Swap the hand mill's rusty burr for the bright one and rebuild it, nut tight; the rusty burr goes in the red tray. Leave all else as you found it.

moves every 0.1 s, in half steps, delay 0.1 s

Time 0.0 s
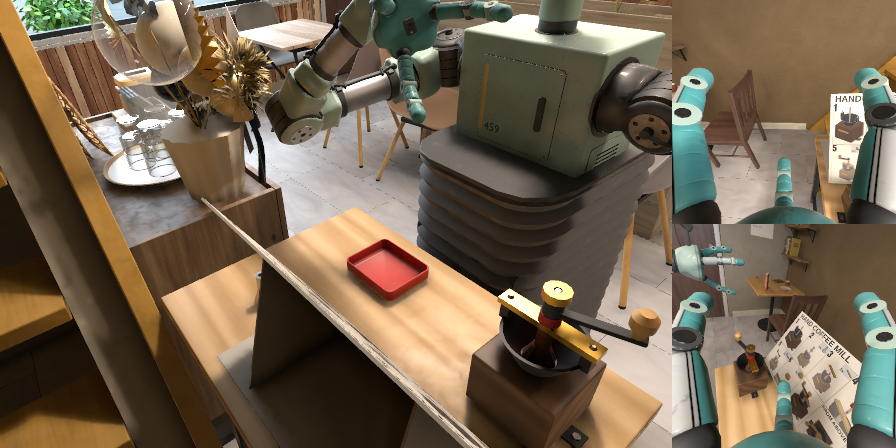C534 R526533384518507402407534485142t500418647i571541647m429541647e473580463 L586539299427507432437457564142t500582647i571459647m429459647e673590340

R501498504 L501496504
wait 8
R501498504499502498500t500501500i499500500m501500500
R503502503502508489500t500509500i492496500m508496500
R505506503505516477500t500512500i490494500m510494500
R507508502506522468500t500511500i491494500m509494500
R508510504507524466500t500508499i491495499m509495499
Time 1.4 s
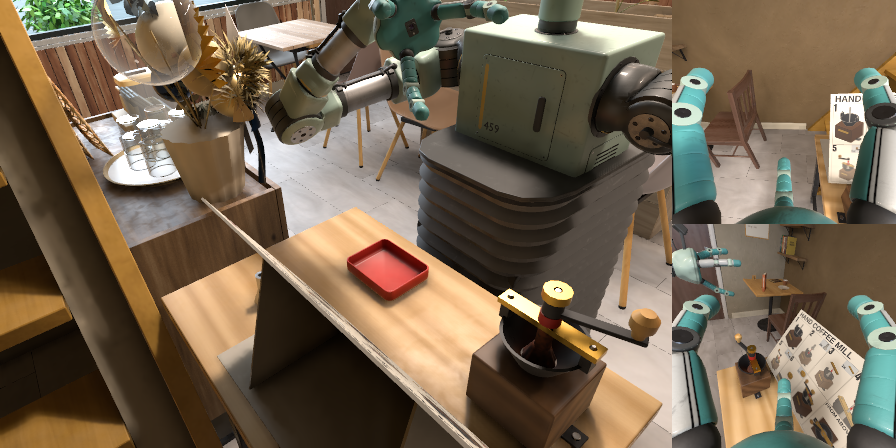C534 R526534384514508401409540490132t500426647i564537647m436537647e474580462 L586539299427507432437457564142t500582647i571459647m429459647e673590340

R508510504507524466500t500506500i491495500m509495500e494448502
R510510503507524466500t500505500i491495500m509495500e477400539
R508510504507524466500t500506500i490494500m510494500e476354565
R506510504507524466500t500507500i490494500m510494500e486336572
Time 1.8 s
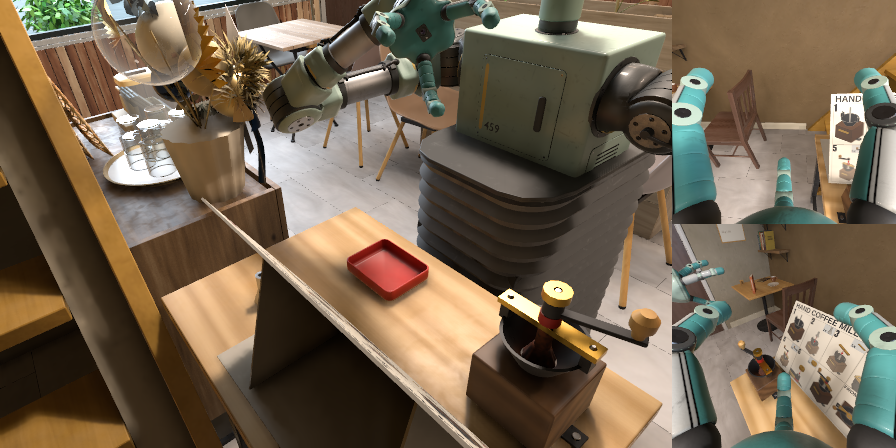C534 R527536384502510401419559505109t500435647i553531647m447531647e473570462 L586539299427507432437457564142t500582647i571459647m429459647e673590340

R504512505509524463500t500508500i490494500m510494500e505346558
R503510503509526463500t500508500i490494499m510494499e519370532
R505510503509526463500t500508500i490494495m510494495e527404504
R505510503507524464500t500508500i490494491m510494491e527438487
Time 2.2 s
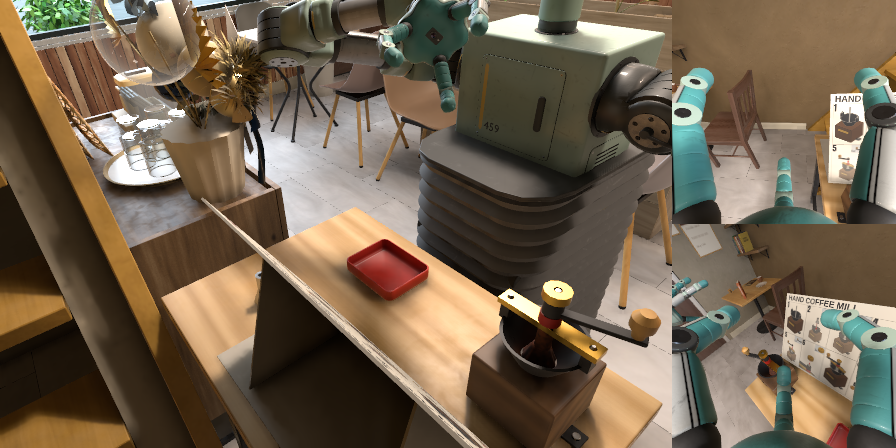C534 R527538384489516402436574519085t500444647i542524647m458524647e472543472 L586539300427507432437457564142t500582647i571459647m429459647e673590340

R508510504507524464500t500508500i489494487m511493487e525460473
R508510504509524463500t500511495i490494490m510494490e525470466
R508510504509524465500t500512491i495497494m505497494e528466470
R507510502507524466500t500512488i497498498m503499498e528460478
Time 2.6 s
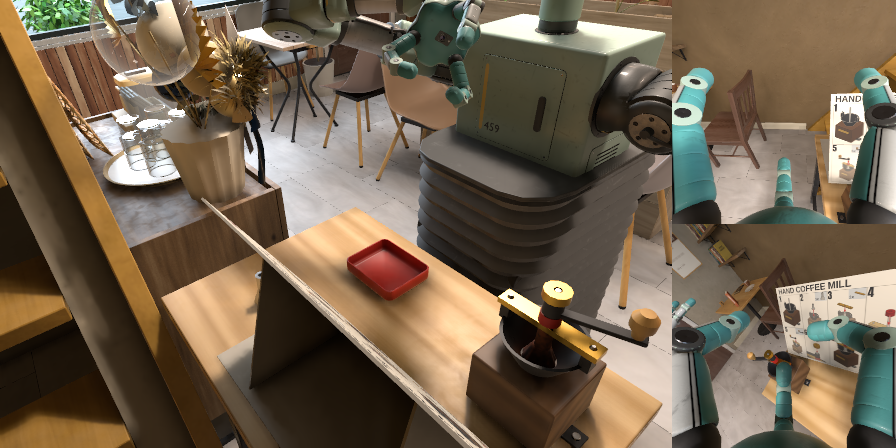C534 R528541384479524405458585531057t500455646i528516634m472516634e477533469 L586539299427507432437457564142t500582647i571459647m429459647e673590340

R505508503507526466500t500513490i497499500m503499500e529456486
R505506503507526466500t500509495i499500500m501500500e528458488
R505504503507524466500t500506501i491495496m509495496
R505504503507524466500t500494504i499499500m501499500e523472486
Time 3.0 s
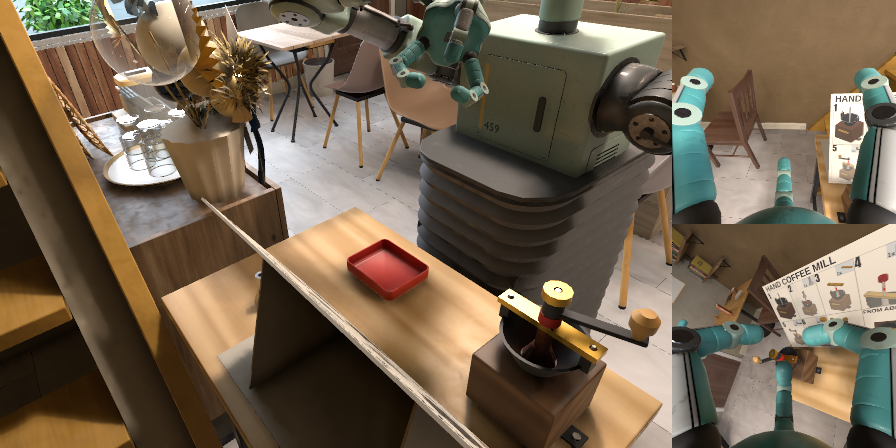C534 R529543384471534411482590540041t500471633i524514633m476514633e482526466 L586539299427507432437457564142t500582647i571459647m429459647e673590340

R503504501507524464500t500498499e521474489
R503504501509524463500t500500497
R505504503509524465500t500504497
R503504503507524466500
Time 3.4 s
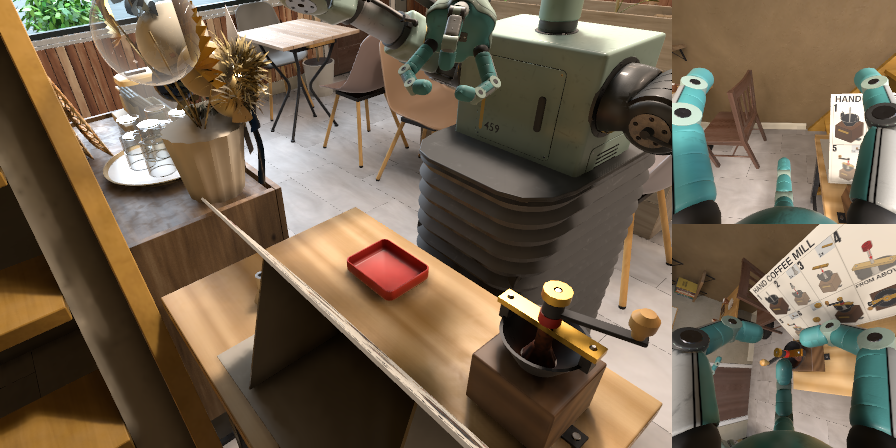C534 R529545384467545417509589545039t500470634i522513632m478513632e486521464 L586539299427507432437457564142t500582647i571459647m429459647e673590340

R503504501507524466500t500502499
R503504501507524464500
R503504501507524464500
R504506501507526466500
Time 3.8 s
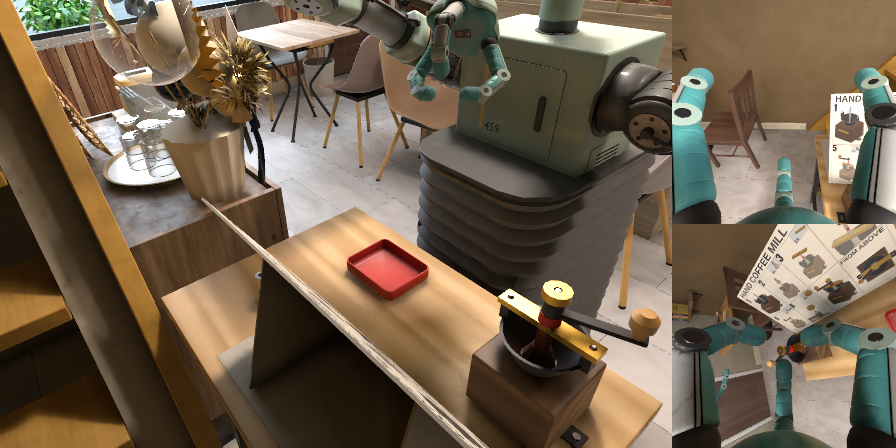C534 R530546384466556425534582546038t500472633i523513633m477513633e488521460 L586539299427507432437457564142t500582647i571459647m429459647e673590340

R505508503507526466500
R505512503507524466500
R505514503507524466500
R504516501507524466500
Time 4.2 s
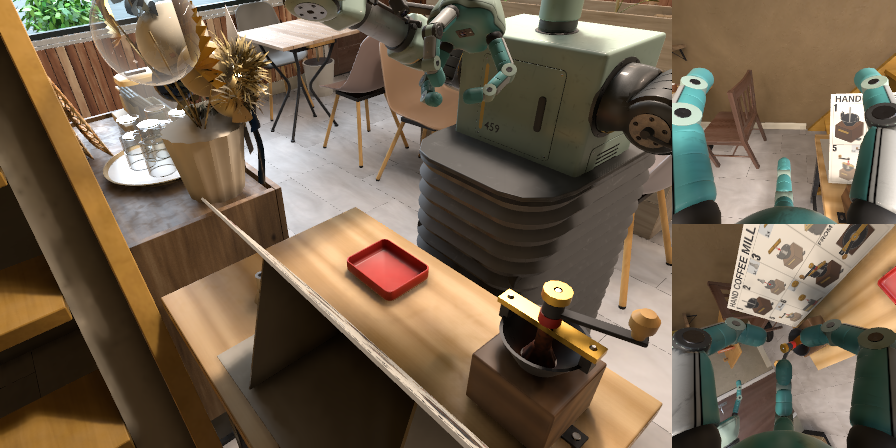C534 R530548384468567433558570542038t500473632i523513633m477513633e489523456 L586539299427507432437457564142t500582647i571459647m429459647e673590340

R504514501507524466500
R506516500507524464500
R505516503507524464500
R505516503507524466500
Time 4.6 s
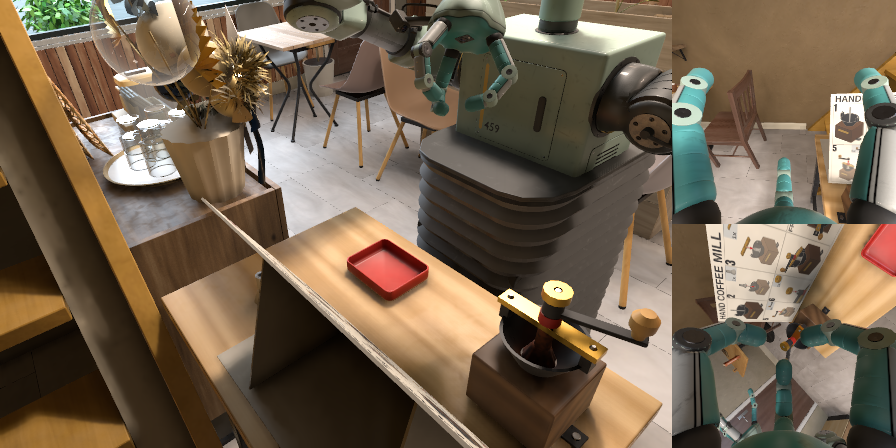C534 R531552384474576441577553535038t500473632i523513633m477513633e489527453 L586539299427507432437457564142t500582647i571459647m429459647e673590340

R505516503507524466500
R505516503507524466500
R504514501506522468500
R503512501506520473500
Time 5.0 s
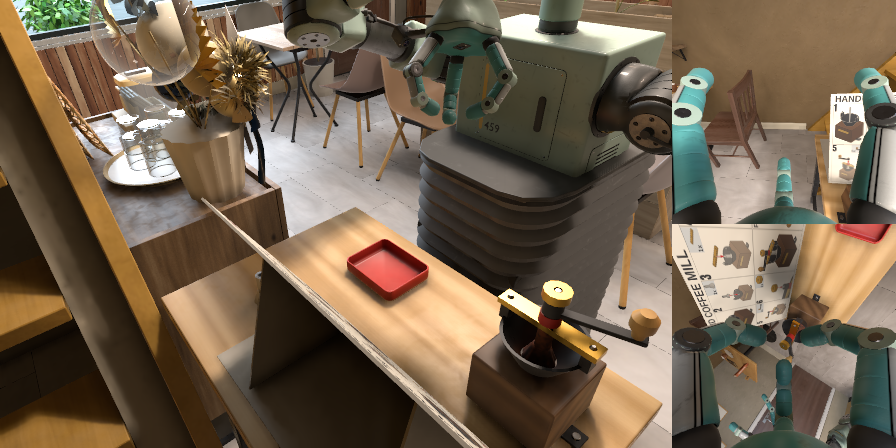C534 R532555384484584448591533524038t500473632i523513633m477513633e488533450 L586539299427507432437457564142t500582647i571459647m429459647e673590340

R503506503504512482500
hold
R501498504
hold
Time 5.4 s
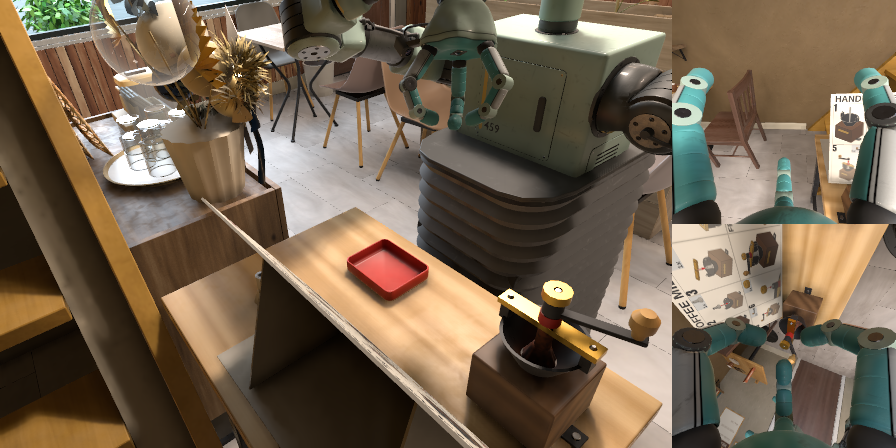C534 R533558384490587451597520516038t500473632i523513633m477513633e487537448 L586539299427507432437457564142t500582647i571459647m429459647e673590340

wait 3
R500496506
hold
hold
R501496504
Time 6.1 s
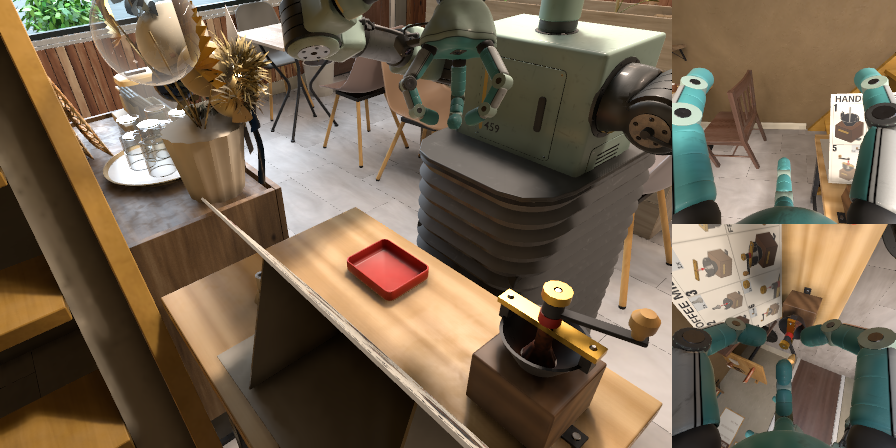C534 R533557384490587451597520516038t500473632i523513633m477513633e487537448 L586539299427507432437457564142t500582647i571459647m429459647e673590340

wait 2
B500501500
B500507500
B499519500
B498533500
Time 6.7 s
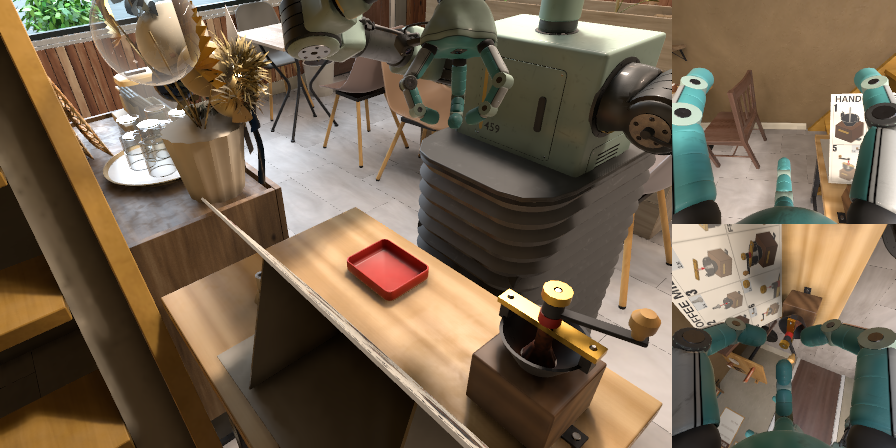C534 R533557384490587451597520516038t500473632i523513633m477513633e487537447 L587539299427507432437457564142t500582647i571459647m429459647e673590339

B497543500
B496549500
B496551500
B497549500
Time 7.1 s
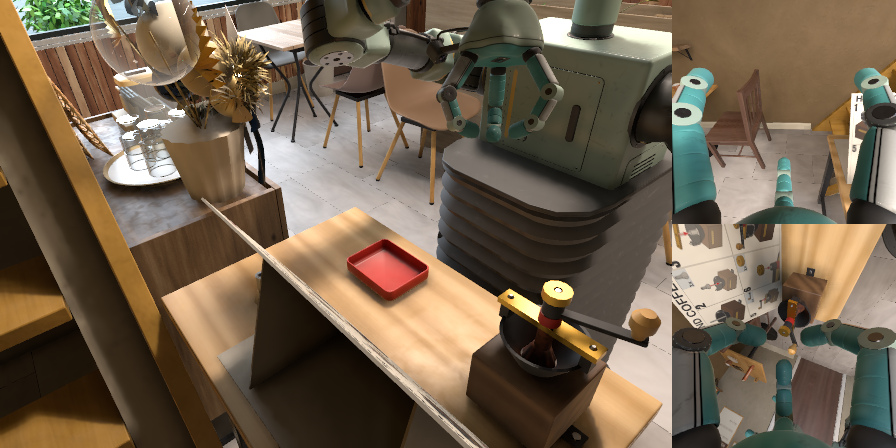C534 R545557370490587451597520517038t500473632i523513633m477513633e498537434 L598539285427507432437456564142t500582647i571459647m429459647e684590326

B498542500
B498531500
B499518500
hold
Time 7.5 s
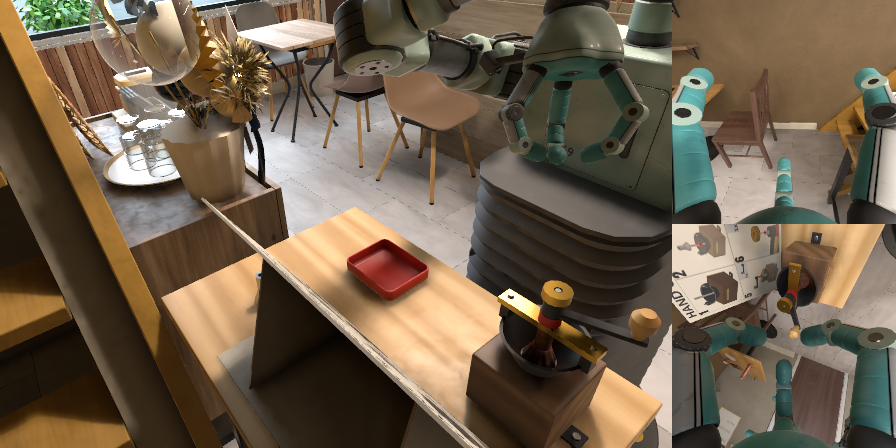C534 R556557355490587452597520516038t500473632i523513633m477513633e509537420 L610540270427507432437456564142t500582647i571459647m429459647e695589312

hold
hold
hold
hold
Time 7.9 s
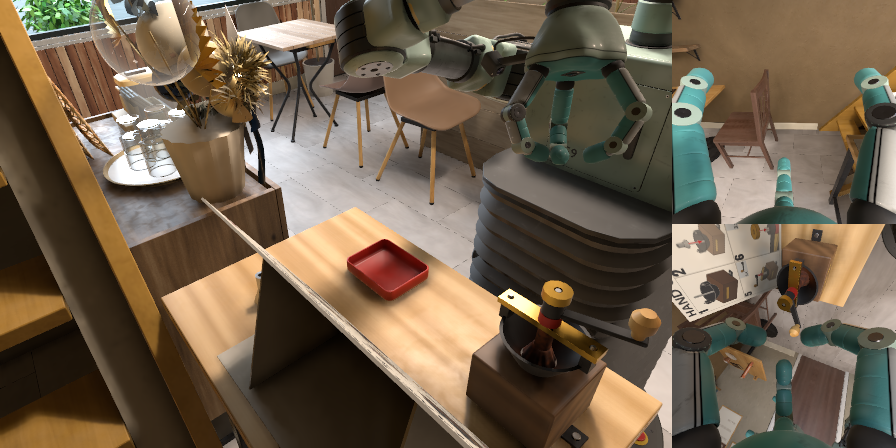C534 R556557356490587451597520516038t500473632i523513633m477513633e510537419 L609539271427507432437457564142t500582647i571459647m429459647e696589310

hold
hold
hold
R496514489514500497500
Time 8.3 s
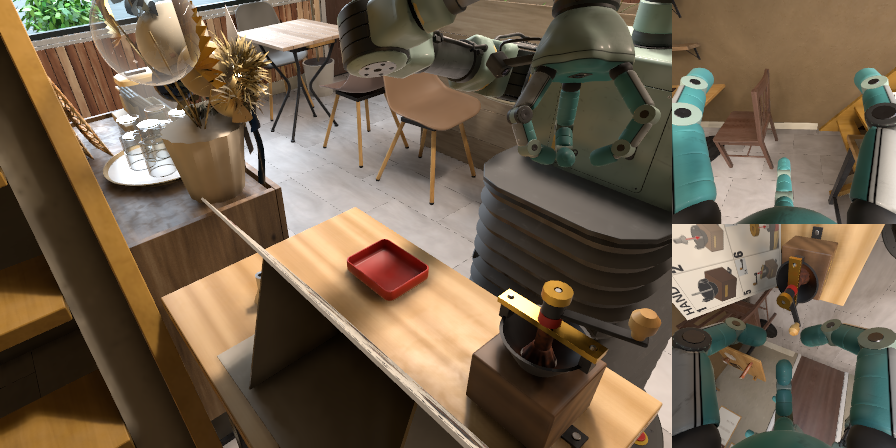C534 R557557354490587451597520517038t500473632i523513633m477513633e510537419 L610539270427507432437456564142t500582647i571459647m429459647e696590311

R494532470528500495500
R493546456537500492500
R492548452539500491500
R489548455541500490500
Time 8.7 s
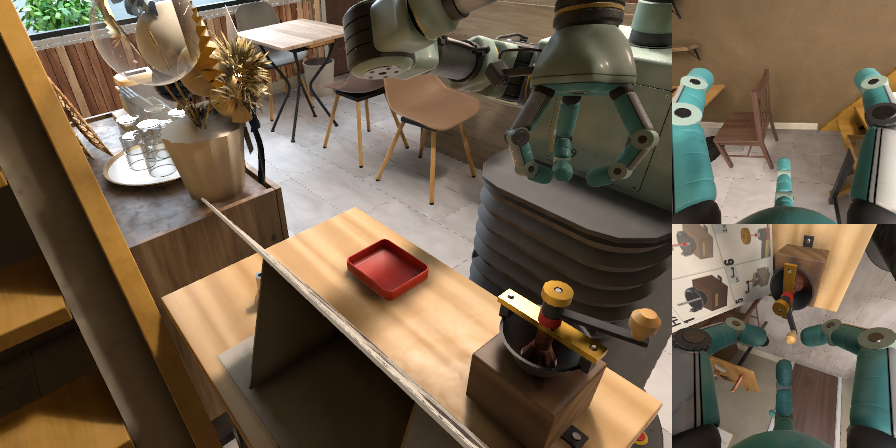C534 R556562351493593464597515519038t500473632i523513633m477513633e513537415 L610539270427507432437457564142t500582647i571459647m429459647e696590311

R488546460542502492500 L501496504
R490544465540500493500
R494542470536500494500
R496550476524500496500
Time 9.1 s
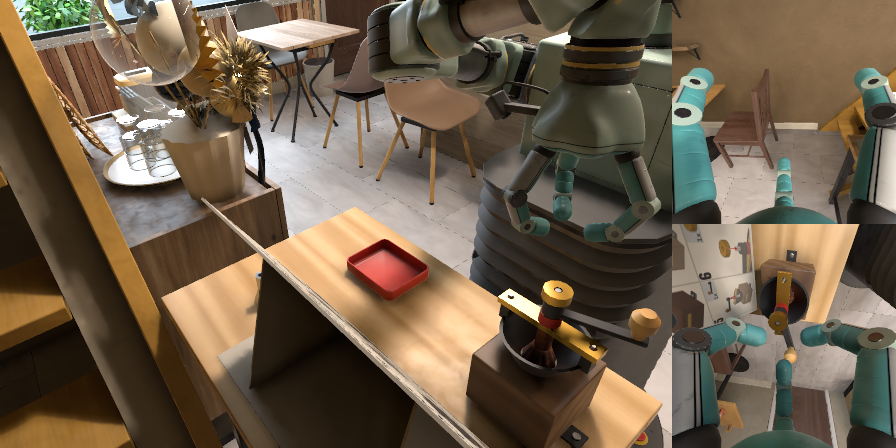C534 R554571343498599489598504521038t500473632i523513633m477513633e521536407 L610539270427507432437457564142t500582647i571459647m429459647e696590311

R496562482
R497568491
R499564498
R501548502
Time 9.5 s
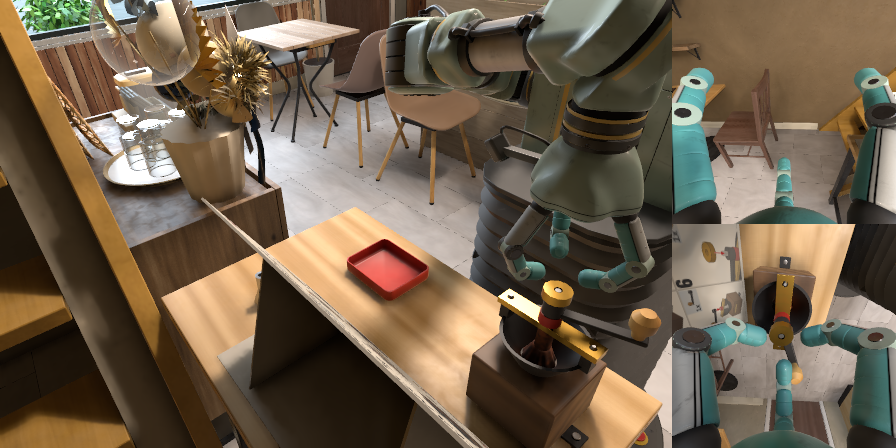C534 R553582339500600500598500521038t500473632i523513633m477513633e525541401 L610539270427507432437457564142t500582647i571459647m429459647e696590311

R501532504
hold
R501504502
hold
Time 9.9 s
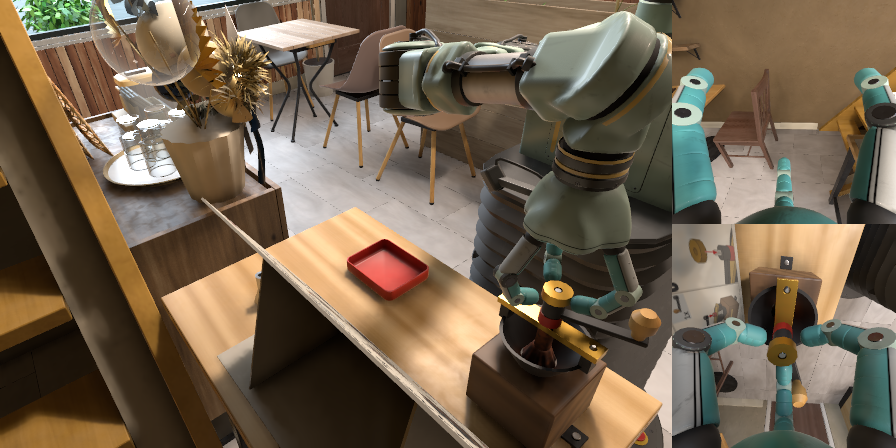C534 R553589339500600500598500521038t500473632i523513633m477513633e523546401 L610539270427507432437457564142t500582647i571459647m429459647e696590311

hold
hold
R501500502
R502500499
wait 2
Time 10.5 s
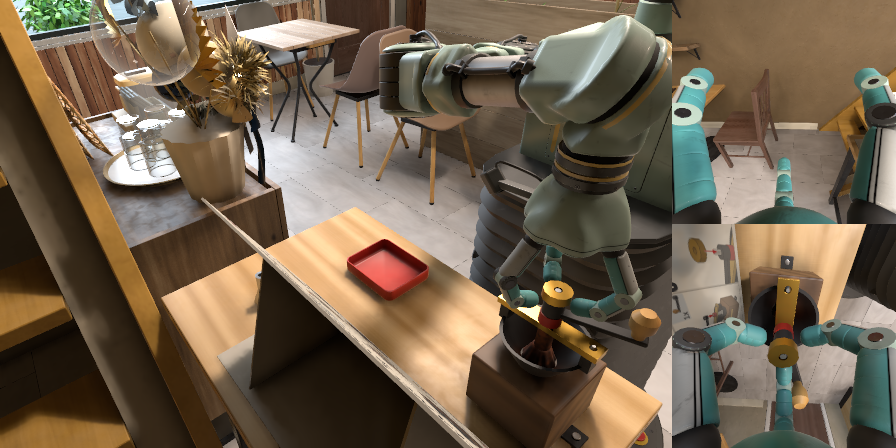C534 R553590339500600500598500521038t500473632i523513633m477513633e523547401 L610539270427507432437457564142t500582647i571459647m429459647e696590311

hold
R501498504t500504500i496498500m504498500
Rt500511500i491495500m509495500
Rt500503499i495497498m505497498
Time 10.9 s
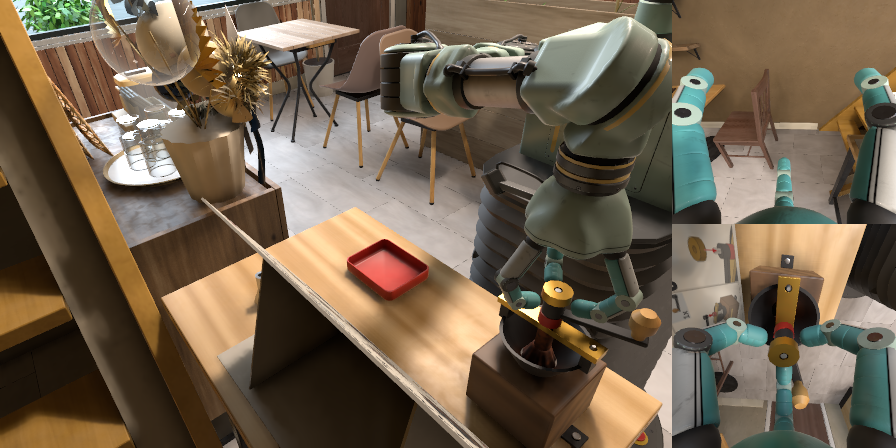C534 R553590338500600500598500521034t500475632i521512633m478512633e524547401 L610539270427507432437457564142t500582647i571459647m429459647e696590311

Rt500506497i491495494m510494494
Rt500508493i487493489m515491488
Rt500508495
R499496503500494500500t500508495i487493491m514492489
